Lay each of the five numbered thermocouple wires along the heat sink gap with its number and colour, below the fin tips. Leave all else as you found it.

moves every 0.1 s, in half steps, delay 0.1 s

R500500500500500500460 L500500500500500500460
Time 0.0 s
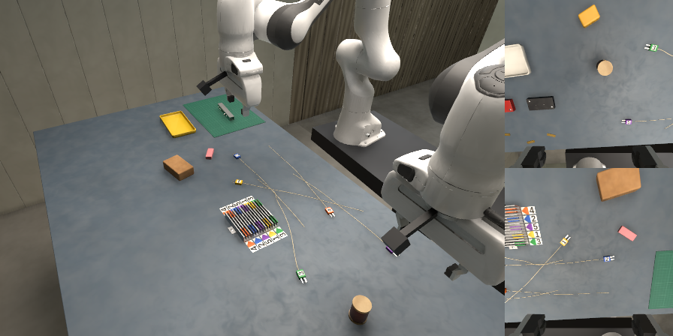C537 R487609467500600500455500589080e577533542 L566609341500600500455500589080e669528394

R509506504500488500460 L496504519500512500460
R521512511500470500460 L489512550500532500460
R533520519500452500500 L481522583500552500500
R543528525500440500500 L477528602500564500460
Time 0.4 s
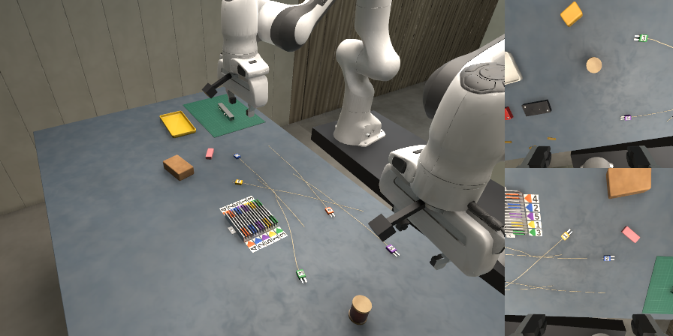C537 R490611468500600500441500581068e579532543 L564611348500600500470500595059e670528395

R547536526500434500469 L475536611500570500479
R547538526500434500500 L474538613500572500500
R547542524500434500500 L473542611500570500500
R547544526500434500500 L475546611500570500500
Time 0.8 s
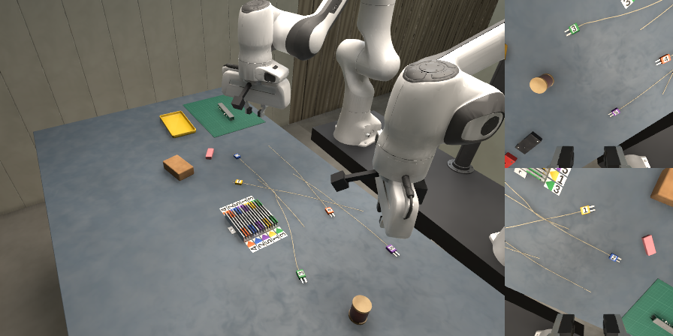C537 R500619474500600500409500542026e585530548 L559619373501600500524500597028e669528398

R547548526500436500500 L477548608500568502500
R545554524500438500500 L476554607502566501500
R544560522500438500500 L475560603502564500500
R543564523500440500500 L477566600500564500500
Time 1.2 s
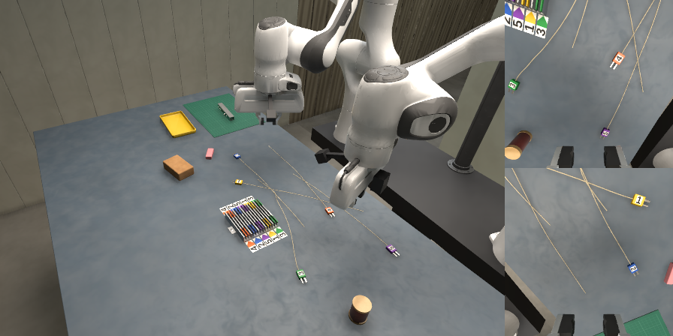C537 R510630479500600500400500493026e590528551 L553630396500600500570500572028e663529400

R538572520500448500500 L480574589500558502500
R533578517500456500500 L483578576500548502500
R524572513500468500500 L486572555500532502500
R513556509500482500500 L493558531502516501500
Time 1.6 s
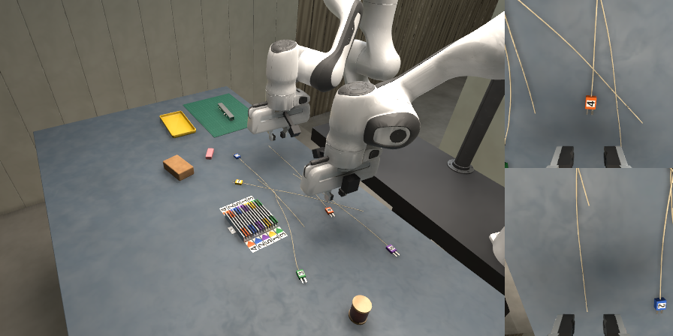C537 R518646483500600500411500455026e590528550 L549646415500600499593500537028e651533401

R505532503 L498534511502506501500
R502514500 L498514500
L500502498
hold
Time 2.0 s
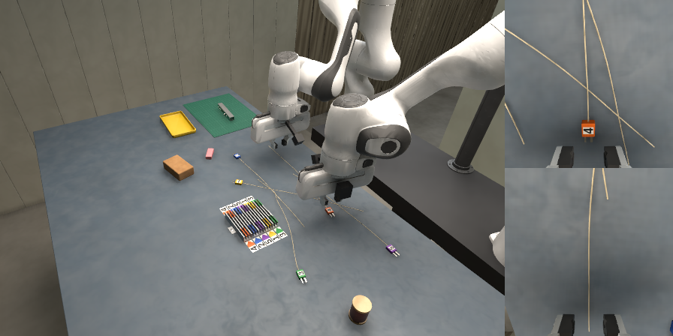C537 R519652484500600500413500451026e587529547 L549652418500600500595500533028e645536401

L500500498500500500500
hold
R500504500 L500504500
R500520500 L500520500
R500536500 L500536500
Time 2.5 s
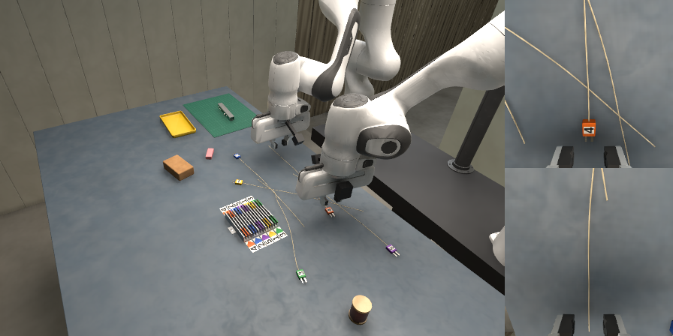C537 R519653484500600500413500451026e586529547 L549653417500600500595500533028e645536401

R498536500 L500536498
R500524502 L502524500
R500514502 L500514500
R500508500 L500508500
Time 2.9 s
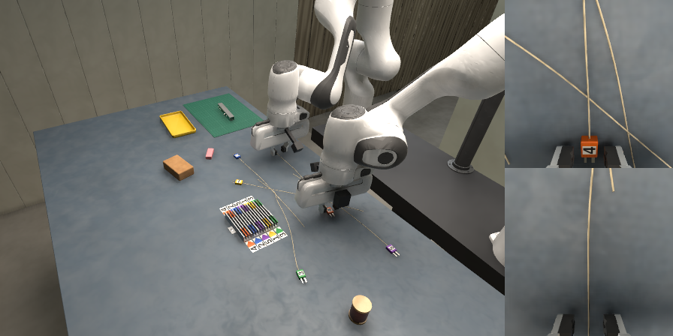C537 R519659484500600500413500451026e582531544 L549659417500600500595500533028e641538401

R500504500
hold
R500500500 L500500500
hold
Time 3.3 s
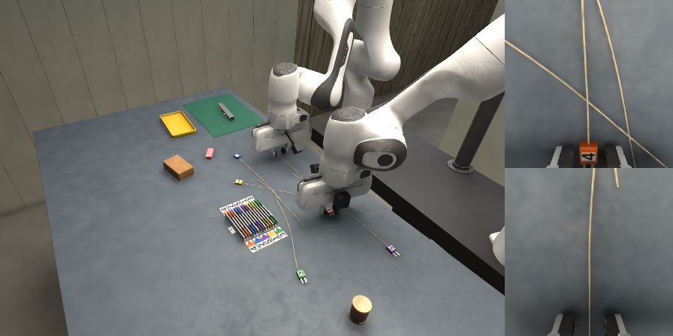C537 R519661484500600500413500451026e581531544 L549660417500600500595500533028e641539401

L500500500500500500472
hold
hold
hold
hold
